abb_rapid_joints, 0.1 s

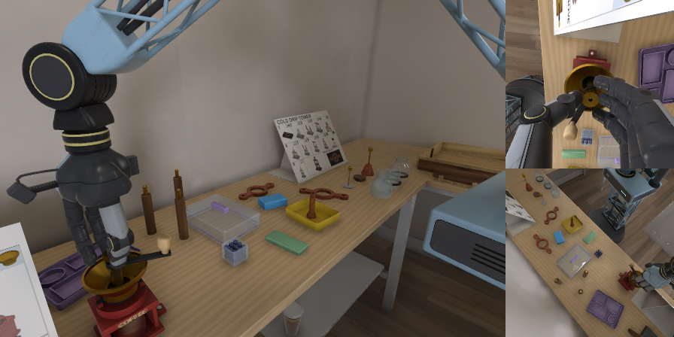R joints -65 45 -8 80 7 56 41, 458 680 186, 0 1 -100, 97 24 0, 22, tips 0 -22 176, 30 14 177, 0 23 179, -30 16 177. Torso joints 469. Camera 0 687 467, 79 -51 -34, -54 -84 -1
MoveAbsJ [-64.9,44.6,-8.4,79.7,7.3,55.9,40.9], vmax, fine, tool0;
g_MoveTo 22.4;
Set_thumb [0.0,-22.4,176.4];
Set_index [30.3,14.4,176.8];
Set_middle [0.0,23.3,178.9];
Set_ring [-30.3,15.9,177.1];
Set_torso [468.8];

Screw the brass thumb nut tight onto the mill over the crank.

MoveAbsJ [-68.4,45.3,-14.0,79.3,11.8,56.6,62.0], vmax, fine, tool0;
g_MoveTo 7.8;
Set_thumb [0.0,-14.4,173.4];
Set_index [30.3,14.1,176.8];
Set_middle [0.0,13.5,175.9];
Set_ring [-30.3,15.6,177.1];
